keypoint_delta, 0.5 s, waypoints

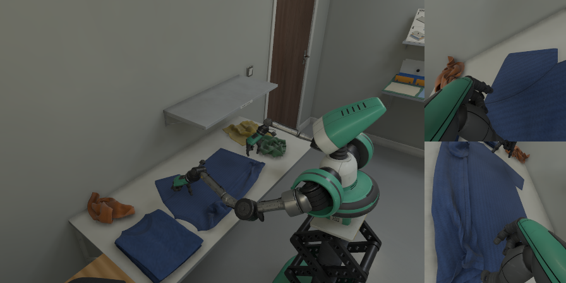R 239 1086 1591, 1 100 1, -93 1 -38, 32, tips 15 14 124, 15 79 125, 6 44 74, -10 40 66, -22 40 60. L -192 1108 1270, -7 99 9, 94 10 -34, 71, tips 15 12 123, 15 -104 124, 6 -44 74, -10 -40 66, -21 -39 60. Base. Camera 1170, -1 53 85, 100 2 0

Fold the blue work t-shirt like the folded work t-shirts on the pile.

R500499500504501502496501498t500500500i500500500m500500500r500500500l500500500 L525487550516493473522511488t500499500i500500500m500500500r500500500l500500500 B500500500
